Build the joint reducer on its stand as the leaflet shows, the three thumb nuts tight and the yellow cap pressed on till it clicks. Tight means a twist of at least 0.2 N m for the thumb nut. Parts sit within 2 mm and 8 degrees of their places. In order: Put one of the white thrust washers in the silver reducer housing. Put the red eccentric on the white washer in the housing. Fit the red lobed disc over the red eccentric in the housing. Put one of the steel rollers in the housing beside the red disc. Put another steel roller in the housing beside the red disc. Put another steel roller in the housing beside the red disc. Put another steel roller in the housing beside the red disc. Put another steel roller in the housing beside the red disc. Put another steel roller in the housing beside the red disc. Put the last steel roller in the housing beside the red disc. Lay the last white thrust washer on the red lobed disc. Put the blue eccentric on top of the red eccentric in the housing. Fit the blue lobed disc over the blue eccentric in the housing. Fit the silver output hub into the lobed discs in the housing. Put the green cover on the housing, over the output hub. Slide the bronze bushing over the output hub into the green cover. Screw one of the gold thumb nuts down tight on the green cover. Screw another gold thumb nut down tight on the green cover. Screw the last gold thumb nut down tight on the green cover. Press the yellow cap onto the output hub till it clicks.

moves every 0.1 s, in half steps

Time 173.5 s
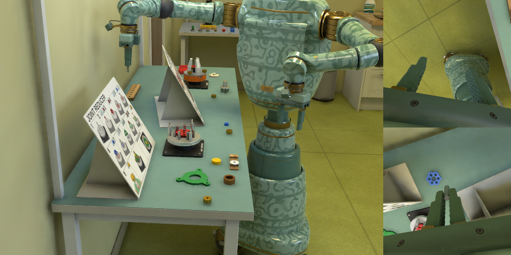C522 R442614689495600501515500599009e472566756 L589649613500600500428500570066e660583620

R589548435500536500500
R602554425500540500500
R604556422498542500500
R606556422498542500500
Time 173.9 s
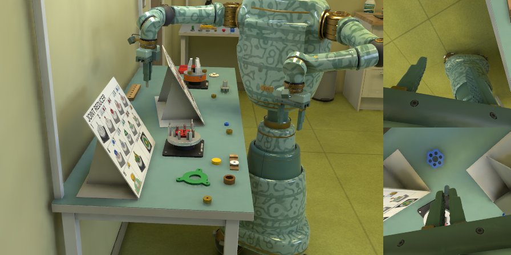C522 R463626673496600502543500590009e474572746 L589649613500600500428500570066e660583620

R606556422498542500500
R606556422498542500500
R606556422498542500500e541552421
R604556422498542502500
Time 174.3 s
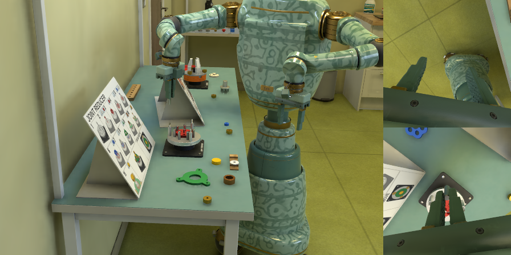C522 R486638657497600504569499573009e481582730 L589649613500600500428500570066e660583620

R602556425498540502500
R585552436498534500500
R568548451498528500500
R543538468498518502500
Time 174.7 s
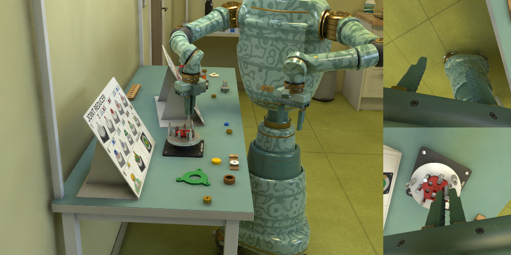C522 R503649644499600504584499555009e492590715 L589649613500600500428500570066e660583620

R524530483498510502500
R508514493
hold
hold
hold
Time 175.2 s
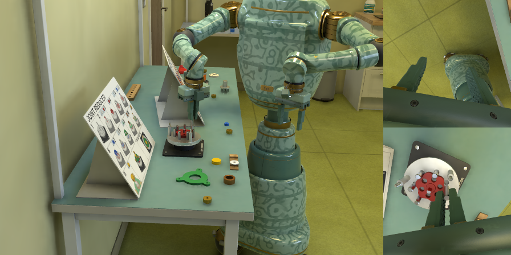C522 R505652643498600503585500552009e495593713 L589649613500600500428500570066e660583620

R500500502
R498502500
R498506498
R500508498
